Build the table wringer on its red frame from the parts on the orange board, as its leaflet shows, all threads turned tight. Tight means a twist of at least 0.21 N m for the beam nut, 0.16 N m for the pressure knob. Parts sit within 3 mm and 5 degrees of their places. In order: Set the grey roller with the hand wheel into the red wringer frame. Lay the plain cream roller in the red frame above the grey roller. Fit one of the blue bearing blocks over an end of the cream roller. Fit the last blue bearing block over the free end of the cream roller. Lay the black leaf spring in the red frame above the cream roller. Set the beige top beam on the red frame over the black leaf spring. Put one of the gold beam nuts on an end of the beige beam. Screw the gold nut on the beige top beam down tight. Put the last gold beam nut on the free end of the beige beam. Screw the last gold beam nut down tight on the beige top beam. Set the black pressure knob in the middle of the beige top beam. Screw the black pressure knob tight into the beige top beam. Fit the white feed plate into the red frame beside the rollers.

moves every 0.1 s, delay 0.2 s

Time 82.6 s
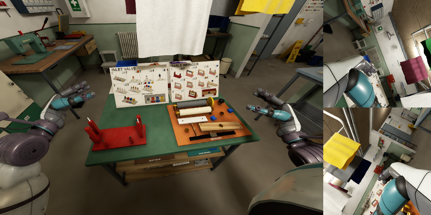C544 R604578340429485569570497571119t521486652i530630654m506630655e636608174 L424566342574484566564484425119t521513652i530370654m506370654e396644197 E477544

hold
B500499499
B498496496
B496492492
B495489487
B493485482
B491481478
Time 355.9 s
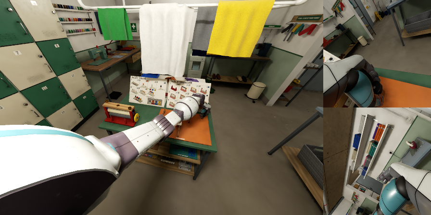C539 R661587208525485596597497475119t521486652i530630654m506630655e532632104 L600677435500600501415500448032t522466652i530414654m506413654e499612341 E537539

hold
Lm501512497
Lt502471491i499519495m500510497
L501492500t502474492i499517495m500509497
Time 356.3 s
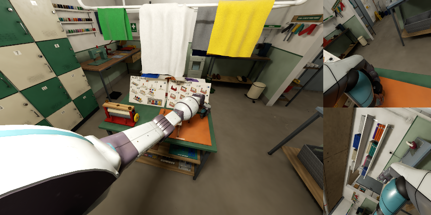C539 R661587208525485596597497475119t521486652i530630654m506630655e532632104 L600677435500600501415500448032t522467653i530415654m506415654e499612341 E537539

L501478500t502476493i499515496m501508497
L492469501502498499500t502478494i500514496
L475471500506494498500t501480495m501507498
L460479498508491497500t501481495i500513497
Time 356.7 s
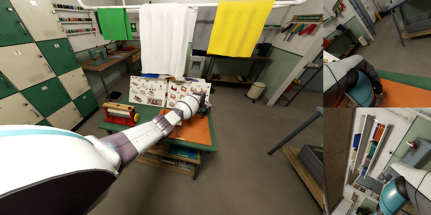C539 R661587208524485596597497475119t521486652i530630654m506630655e532632104 L600671435500600501415500447032t522467653i530415654m506414654e499612342 E537539

L451481497510489496500i499512497
L448480498512488496500t502479494
L446484497512487495500i499513496
L446486497511487495500t502478494
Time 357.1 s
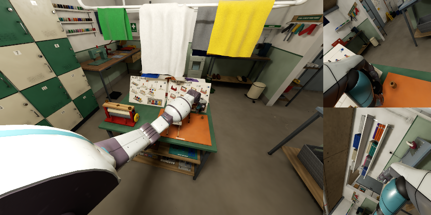C539 R661587208524485596597497475119t521486652i530630654m506630655e532632104 L584661435504599514423512437033t521468653i530415654m506414654e480625339 E537539

L445486498510487495500i499514496
L445486498509488494500t502477493m500508497
L445487498509488494500t502476493i499515496
L445487498507488494500
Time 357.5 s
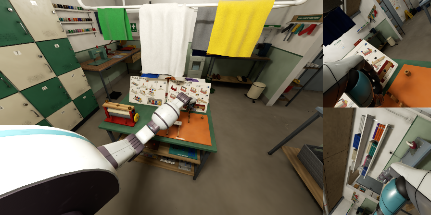C539 R661587208524485596597497475119t521486652i530630654m506630655e532632104 L562654435508595531437529428032t521467653i530415654m506414654e459638330 E537539

L445486499504488495500
L445486500502488495500
L445487500500487495500
L445488500499487496500
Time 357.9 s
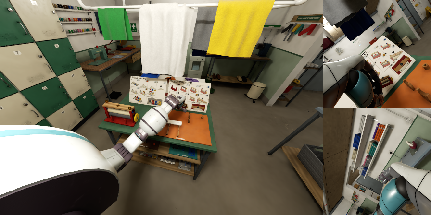C539 R661587208524485596597497475119t521486652i530630654m506630655e532632104 L537647435511591540455541420032t521467653i530415654m505415654e440646318 E537539

L445487500499488496500
L445487500499488495500
L445488500499488495500
L445488500499488496500
